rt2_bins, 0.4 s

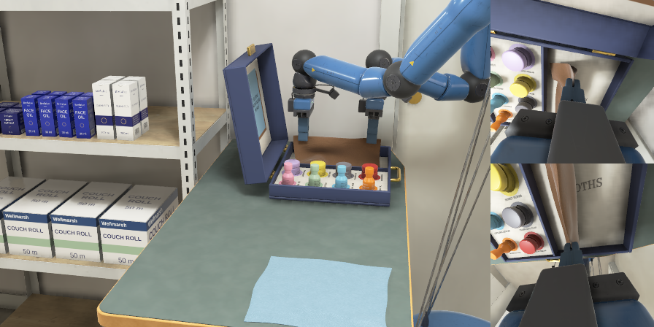R 354 -66 106, 4 13 -99, 0 -99 -13, 3. L 556 -63 106, 1 0 -100, 0 -100 0, 3. Base. Camera 306 1736 661, 22 -92 -33, -97 -23 -2

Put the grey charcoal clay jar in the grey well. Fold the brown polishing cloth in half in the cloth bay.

0 128 109 111 125 131 129 242 128 109 111 127 125 128 242 128 128 128
